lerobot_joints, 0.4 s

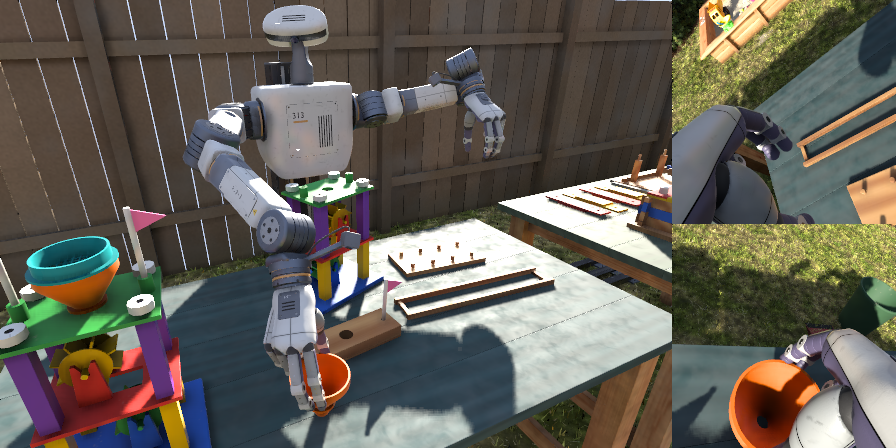R joints 91 19 -119 39 86 -40 67, 820 -254 93, 12 21 -97, 87 -50 0, 85, tips 15 -3 124, 24 97 125, 6 97 125, -10 40 61, -21 40 55. L joints 123 77 -102 123 81 -78 48, 479 320 302, 0 0 -100, -100 0 0, 60, tips 15 -9 124, 24 -84 125, 6 -84 125, -10 -40 66, -22 -40 59. Torso joints 588. Base. Camera 1243 -389 529, -85 34 -40, 39 92 -4
{"right_j1.pos": 91.0, "right_j2.pos": 19.5, "right_j3.pos": -119.3, "right_j4.pos": 39.3, "right_j5.pos": 86.1, "right_j6.pos": -40.5, "right_j7.pos": 66.6, "right_grip.pos": 88, "right_thumb_x.pos": 14.8, "right_thumb_y.pos": -2.5, "right_thumb_z.pos": 124.4, "right_index_x.pos": 23.8, "right_index_y.pos": 97.0, "right_index_z.pos": 125.5, "right_middle_x.pos": 6.4, "right_middle_y.pos": 97.4, "right_middle_z.pos": 125.2, "right_ring_x.pos": -9.9, "right_ring_y.pos": 40.5, "right_ring_z.pos": 61.0, "right_little_x.pos": -21.0, "right_little_y.pos": 40.0, "right_little_z.pos": 54.8, "left_j1.pos": 123.4, "left_j2.pos": 76.9, "left_j3.pos": -101.7, "left_j4.pos": 123.4, "left_j5.pos": 80.8, "left_j6.pos": -77.8, "left_j7.pos": 47.7, "left_grip.pos": 63, "left_thumb_x.pos": 14.9, "left_thumb_y.pos": -9.2, "left_thumb_z.pos": 124.4, "left_index_x.pos": 23.9, "left_index_y.pos": -84.2, "left_index_z.pos": 125.5, "left_middle_x.pos": 6.1, "left_middle_y.pos": -84.3, "left_middle_z.pos": 125.3, "left_ring_x.pos": -9.6, "left_ring_y.pos": -40.2, "left_ring_z.pos": 65.6, "left_little_x.pos": -21.6, "left_little_y.pos": -39.5, "left_little_z.pos": 59.0, "t1.pos": 588.4, "forward.pos": 0.0, "left.pos": 0.0, "turn_left.pos": 0.0}

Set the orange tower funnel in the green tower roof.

{"right_j1.pos": 101.1, "right_j2.pos": 24.6, "right_j3.pos": -120.6, "right_j4.pos": 54.7, "right_j5.pos": 87.4, "right_j6.pos": -42.8, "right_j7.pos": 62.4, "right_grip.pos": 73, "right_thumb_x.pos": 16.0, "right_thumb_y.pos": 21.8, "right_thumb_z.pos": 125.1, "right_index_x.pos": 22.9, "right_index_y.pos": 84.1, "right_index_z.pos": 127.0, "right_middle_x.pos": 6.3, "right_middle_y.pos": 85.6, "right_middle_z.pos": 125.1, "right_ring_x.pos": -9.8, "right_ring_y.pos": 41.4, "right_ring_z.pos": 57.3, "right_little_x.pos": -21.3, "right_little_y.pos": 40.9, "right_little_z.pos": 52.1, "left_j1.pos": 123.5, "left_j2.pos": 77.0, "left_j3.pos": -101.7, "left_j4.pos": 123.5, "left_j5.pos": 80.8, "left_j6.pos": -77.9, "left_j7.pos": 47.8, "left_grip.pos": 62, "left_thumb_x.pos": 14.8, "left_thumb_y.pos": -9.1, "left_thumb_z.pos": 124.4, "left_index_x.pos": 23.8, "left_index_y.pos": -84.8, "left_index_z.pos": 125.5, "left_middle_x.pos": 6.1, "left_middle_y.pos": -84.6, "left_middle_z.pos": 125.4, "left_ring_x.pos": -9.6, "left_ring_y.pos": -40.3, "left_ring_z.pos": 64.8, "left_little_x.pos": -21.4, "left_little_y.pos": -39.5, "left_little_z.pos": 59.1, "t1.pos": 588.5, "forward.pos": 0.1, "left.pos": 0.1, "turn_left.pos": 0.0}
